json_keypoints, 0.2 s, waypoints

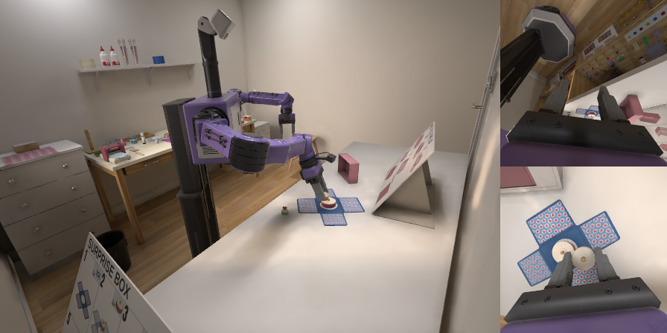R 469 -219 78, 36 -12 -93, -34 -94 -1, 41. L 360 345 160, 0 -43 -90, 100 0 0, 56. Camera 321 -1076 552, -13 92 -37, 99 10 -9
{"right": {"points": [425.8, -204.9, 189.5, 479.1, -190.8, 78.6, 458.4, -248.1, 78.2]}, "left": {"points": [360.5, 396.2, 268.2, 398.1, 345.0, 159.4, 322.1, 345.0, 159.8]}}

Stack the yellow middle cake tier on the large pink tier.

{"right": {"points": [425.2, -199.9, 189.5, 477.7, -187.5, 78.6, 458.6, -240.6, 78.0]}, "left": {"points": [359.3, 395.2, 268.9, 397.1, 344.8, 159.9, 321.2, 343.6, 160.6]}}
